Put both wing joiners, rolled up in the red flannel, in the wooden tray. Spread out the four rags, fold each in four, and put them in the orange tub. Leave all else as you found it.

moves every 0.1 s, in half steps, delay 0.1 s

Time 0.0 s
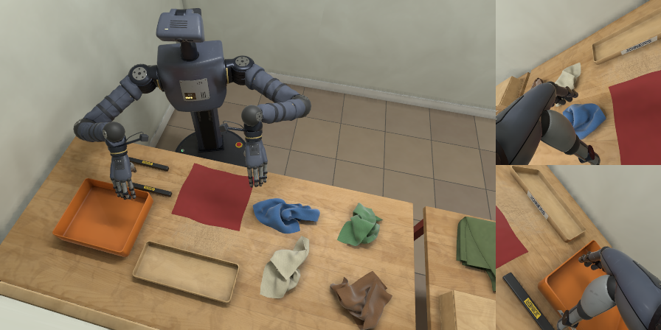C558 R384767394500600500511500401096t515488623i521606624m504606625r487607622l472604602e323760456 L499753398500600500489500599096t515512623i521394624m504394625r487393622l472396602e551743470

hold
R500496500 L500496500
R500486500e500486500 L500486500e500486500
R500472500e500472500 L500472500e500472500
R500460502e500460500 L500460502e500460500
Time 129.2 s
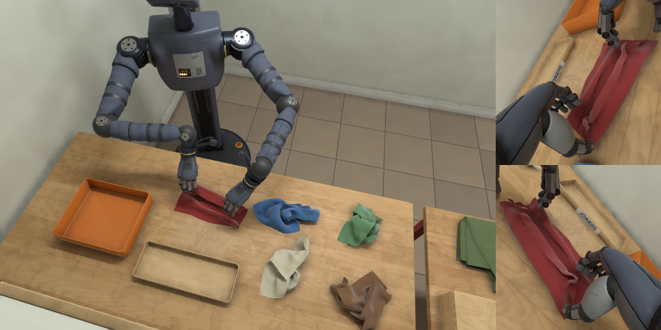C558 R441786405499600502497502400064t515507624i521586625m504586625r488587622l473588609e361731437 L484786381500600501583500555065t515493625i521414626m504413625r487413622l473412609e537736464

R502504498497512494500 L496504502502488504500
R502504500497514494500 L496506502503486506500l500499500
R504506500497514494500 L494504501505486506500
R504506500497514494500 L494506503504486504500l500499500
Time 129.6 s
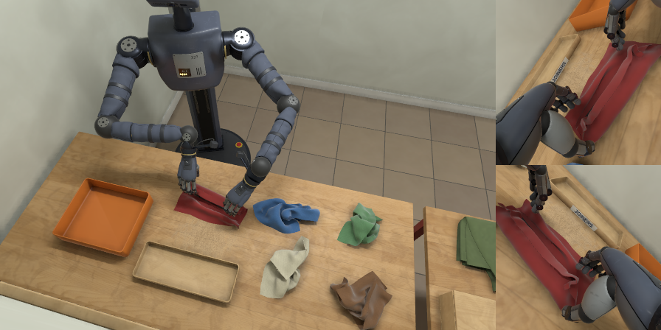C558 R441787404503600500488500401067t515506624i521588625m504587625r488588622l473588609e362733438 L484787381497600503578501563067t515494625i521413626m504412625r487412622l472411609e538737465

R502506500497514494500 L494506503504486504500l500499500
R502506498497514494500 L496506502504486504500l500499500e506498503
R502504498497514494500 L496506502504486504500
R502504500497514494500 L496506502502486504500
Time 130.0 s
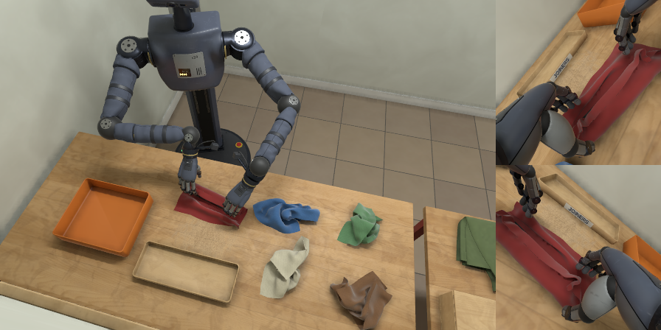C558 R442789404507600497477499403067t515506624i521588625m504587625r488588622l473588609e363736438 L482788382493600506571501570067t515494625i521413626m504412625r487412622l472410609e539737465

R502506500497514494500e508502499 L494506503503486506500
R502506498499514494500 L494506503505484506500
R502504498499516494500 L496506502504484504500
R502506500497516494500 L496506502504486504500
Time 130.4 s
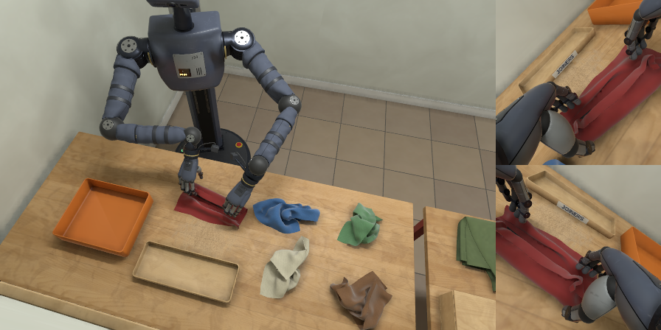C558 R443790403511599495467499406067t515506624i521588625m504587625r488588622l473588609e365737438 L481789382489599508562501578067t515494625i521413626m504412625r487412622l472410609e539738466

R504506500497514494500 L496506502504486504500
R502506500497514494500 L496506502502486504500
R502506498497514494500 L494508503503486506500
R506514497497512494500 L492516505505488506500
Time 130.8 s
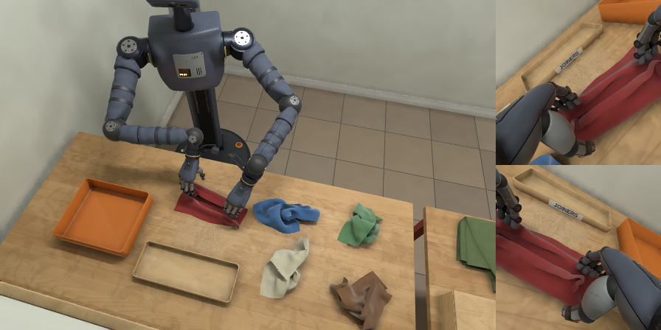C558 R443791403515599492456499410067t515506624i521588625m504587625r488588622l473588609e366740439 L480791383485598509554501584067t515494625i521413626m504412625r487412622l472410609e540739467

R510524497497508494500 L491524507505490506500
R508532497497504494500 L492530505502494504500
R504532498 L496532502
R500528500 L498528502
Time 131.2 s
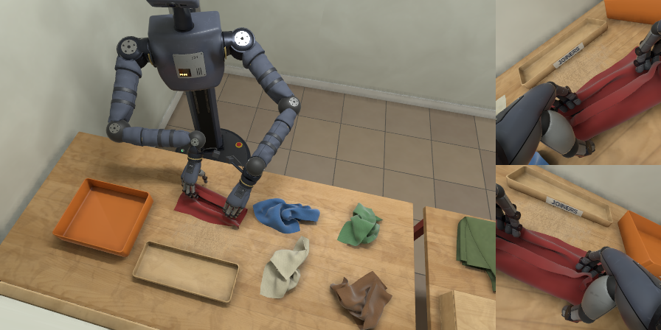C558 R445796402519598490452500412067t515506624i521588625m504587625r488588622l473588609e368743440 L479796384481598510548500587067t515494625i521413626m504412625r487412622l472410609e540741468

R500518500 L498518502
R500510500 L500510500
hold
R500500500
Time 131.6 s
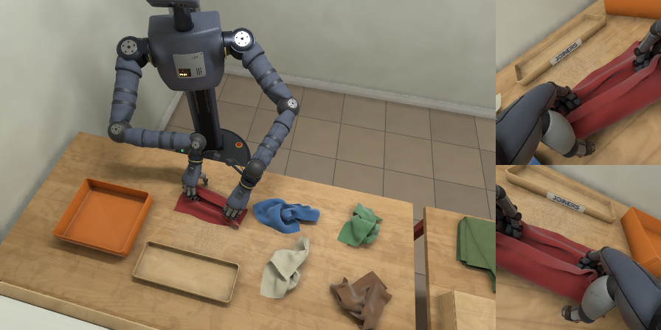C558 R445800402519598489452500412067t515506624i521588625m504587625r488588622l473588609e368745441 L478800384481598510549500587067t515494625i521413626m504412625r487412622l472410609e539743469

hold
Rt500505500i500496500m500496500r500496500l500496500 Lt500497500i500502500m500504500r500504500l500503500
R500500502t500506500i500495500m500495500l500494500 L500498502t500496500i500503500m500505500l500504500
Ri500495500m500495500r500496500l500495500 L502500504t500496500m500505500r500505500l500504500
R502500504t500505500i500495500m500495500r500495500l500495500 L502500504t500496500i500503500m500505500r500505500l500505500
Rt500504500i500495500m500495500r500495500l500495500 L502500504t500496500i500503500m500505500r500505500l500505500
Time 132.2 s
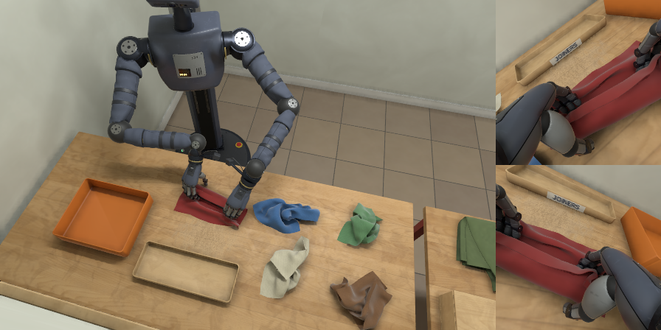C558 R445800402519598489452500412057t515511624i521583625m504583625r488584622l473582609e368745441 L478800384481598510549500587060t515491625i521415626m504417625r487416622l472414609e539744469

R502500504t500504500i500495500m500495500r500495500l500495500 Lt500496500i500504500m500505500r500505500l500505500
R502500504t500504500i500495500m500495500r500495500l500495500 L502500504t500496500i500504500m500505500r500505500l500505500
R503498506t500504500i500495500m500495500r500495500l500495500 Lt500496500i500504500m500505500r500505500l500505500
Rt500504500i500495500m500495500r500495500l500495500 L502500504t500496500i500505500m500505500r500505500l500505500
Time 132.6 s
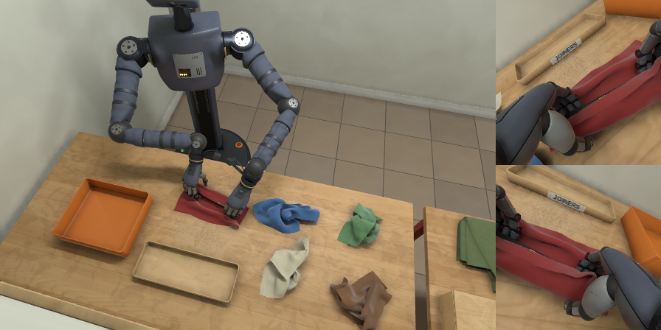C558 R446800403519598490452500412047t515515624i521577625m504577626r488578622l473576609e369746441 L479800385481598510549500587051t515487625i521419626m504422625r487422622l472421609e540744470

R502500504t500504500i500495500m500495500r500494500l500495500 L500498504t500496500i500506500m500505500r500506500l500505500
Rt500504500i500499500m500499500r500494500l500495500 L500498504t500496500i500506500m500505500r500506500l500505500
Rt500505500r500494500l500495500 Lt500495500i500507500m500505500r500506500l500505500
R500500502t500505500i500501500r500494500l500495500 Lt500495500i500507500m500501500r500501499l500505500
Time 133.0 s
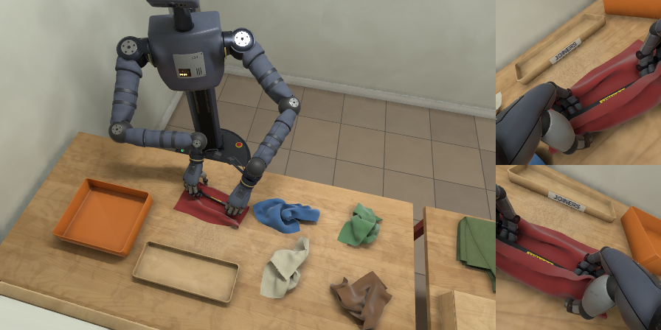C558 R446800404519598489452500412040t515519624i521573626m504573626r488571622l473569609e369746441 L479799386481598510549500587041t515483625i521426626m504428625r487429622l472428609e540744470

Rt500506500r500494500l500495500 Lt500494500i500504500r500500499l500505500
Rt500506500r500494499l500495500 Lt500493499i500505499m500503499r500502499
Rt500507500r500494499l500495500 Lt501485497i500509497m500506498r500502500l500503500
Rt500504499i500498499r500502500l500503500 Lt502478495i500513497m500508498
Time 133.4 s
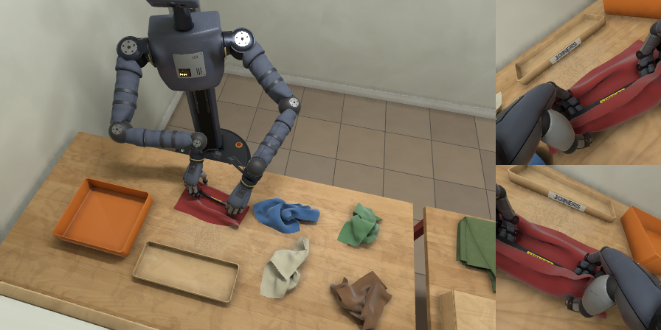C558 R446800404519598490452500412039t515521625i521575626m504575626r487564622l473563609e369746441 L479799386481598510549500587039t515483625i521429626m504429626r487429622l472433609e540743470

Rt500511498i500493499m500495499r500505500l500508500 Lt502476494i500513496r500503499
Rt501519495i499489498m500492498 Li500513497
Rt502523494i499487498m500491498 L500500500
Rl500501500
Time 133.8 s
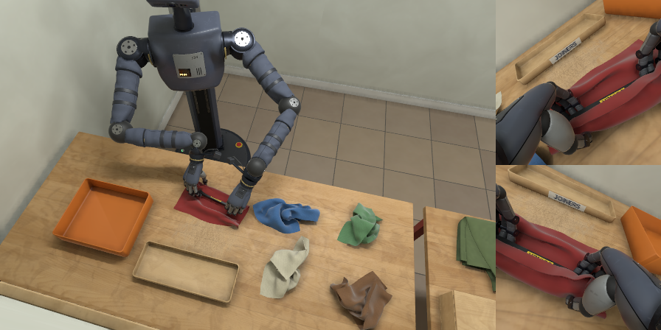C558 R446800404519598490452500412037t515523625i521575625m504575626r487566621l473568609e369746441 L479800386481598510549500587037t515482625i521430626m504430625r487430621l472435609e540744470

hold
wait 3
R498486496500498500500 L498486498500498500500
R495470492500496500500 L498470496500496500500
R493456487500494500500 L495456494500494500500
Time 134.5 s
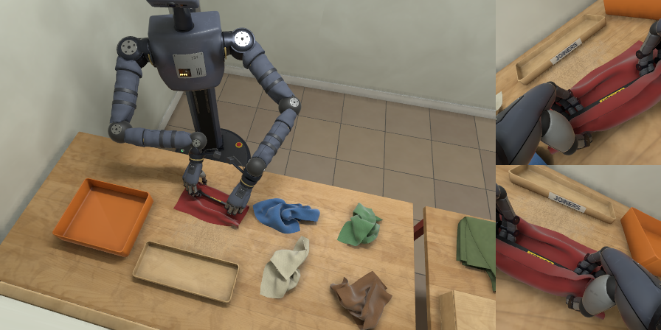C558 R446798403519598490453500412037t515523625i521575626m504575626r487567621l472569609e369746441 L479798385481598510548500588037t516482624i521430626m504430625r487430621l472435609e540743470

R488450483500490500500 L495450494500490500500
R484444475500488500500 L493444493500486500500
R481444472500484500500e469460491 L491442491500484500500
R479444464500482500500e465456491 L489442489500482500500
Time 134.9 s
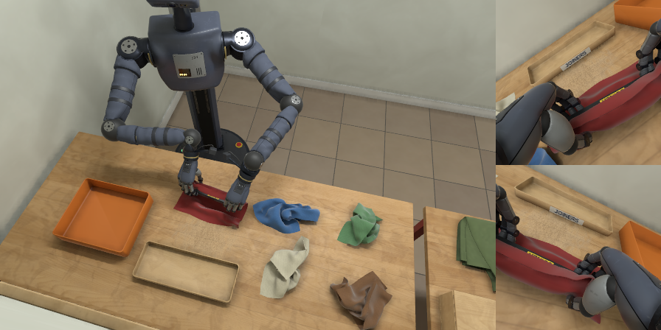C558 R443787399519598491460500408037t515523625i521575626m504575626r487567621l472569609e365740440 L478787384480598508541500591037t516482624i521430626m504430625r487430621l472435609e541739469

R479446462500480500500 L489446487500480500500
R478446460500478500500 L487448487500478500500
R478446460500478500500t502522494 L487446487500478500500
R478448460500480500500 L487446489500478500500
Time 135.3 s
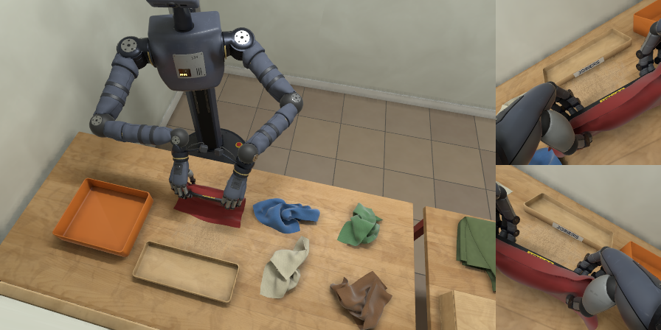C558 R439775391520598494475500403037t515523625i521575626m504575626r487567621l472569609e357732438 L475776381479598505526500597037t515482624i521430626m504430625r487430621l472435609e541735466

R478448460500480498500 L485448489500478500500
R478450458500478498500 L483450487500478500500e486470479
R478452456500478500500 L483452485500480500500e482472477
R476458454500478500500 L478458482500480498500
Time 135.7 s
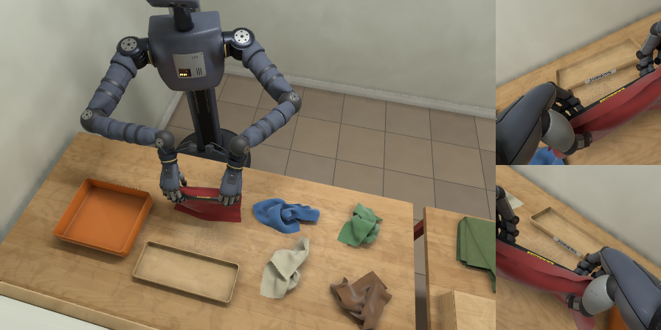C558 R434765382522598498491500400037t515523625i521575626m504575626r487567621l472569609e351726438 L472765378478598502510500599037t515482624i521430626m504430625r487430621l472435609e538730462

R476460452498480500500 L478462480500478500500
R476466454498482500500e488476501 L476466480500480500500
R480472460500484500500 L480472484500484500500
R485478469500488500500 L485478487500486500500
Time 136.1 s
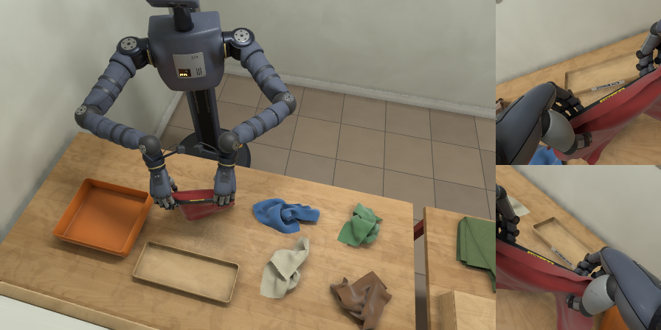C558 R429757372521598501506500400037t515523625i521575626m504575626r487567621l472569609e349720439 L467757374478598499496500600037t515482624i521430626m504430625r487430621l472435609e532726457

R490484479500490498500 L489484491500490500500
R493492489 L493490495
hold
hold
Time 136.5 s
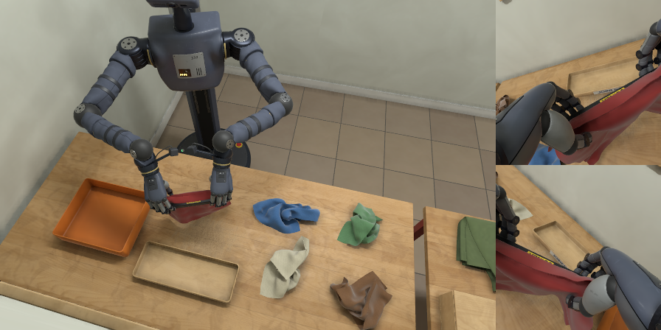C558 R427754368522598503512500401037t515523625i521575626m504575626r487567621l472569609e349719438 L465754372479598498490500599037t515482624i521430626m504430625r487430621l472435609e529724455

R500498502
hold
hold
hold
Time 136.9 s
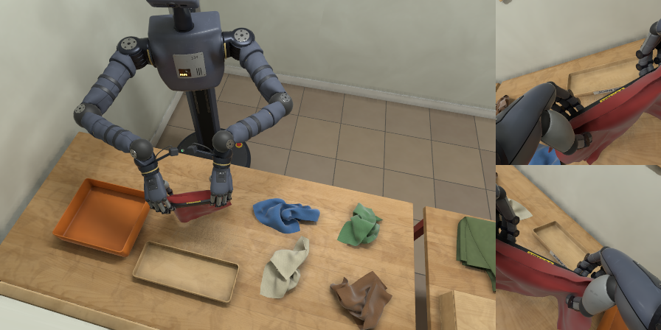C558 R427754368522598502511500401037t515523625i521575626m504575626r487567621l472569609e349719438 L465754372479598498490500600037t515482624i521430626m504430625r487430621l472435609e529724455

L500500502500498500500
hold
hold
L500498500
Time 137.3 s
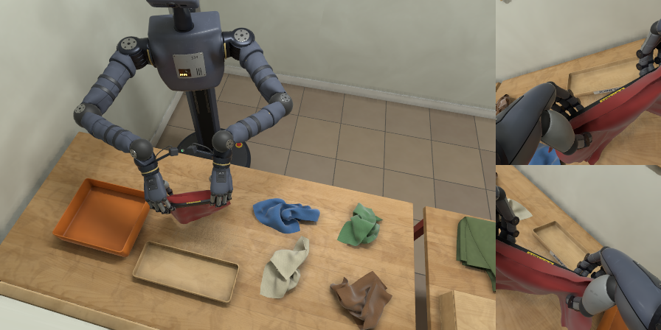C558 R427754368522598502511500401037t515523625i521575626m504575626r487567621l472569609e349719438 L465754372479598498489500599037t515482624i521430626m504430625r487430621l472435609e529724455

hold
hold
hold
hold
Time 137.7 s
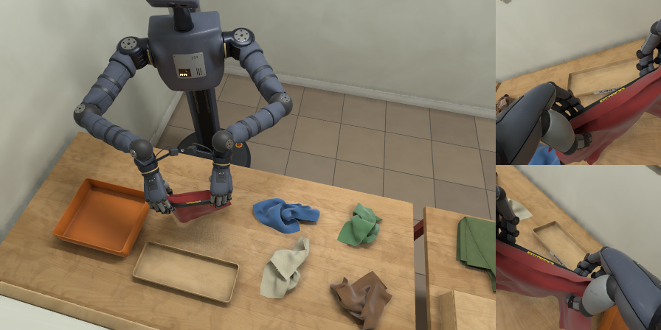C558 R427754368522598502511500401037t515523625i521575626m504575626r487567621l472569609e349719438 L465754372479598498489500599037t515482624i521430626m504430625r487430621l472435609e528724455

hold
hold
hold
hold
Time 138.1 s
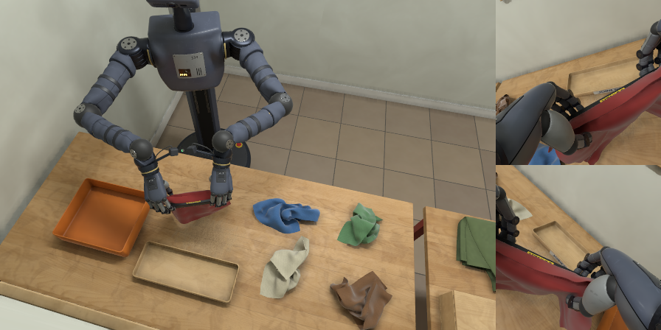C558 R427754368522598502511500401037t515523625i521575626m504575626r487567621l472569609e349719438 L465754372479598498489500599037t515482624i521430626m504430625r487430621l472435609e528724455

hold
hold
hold
hold
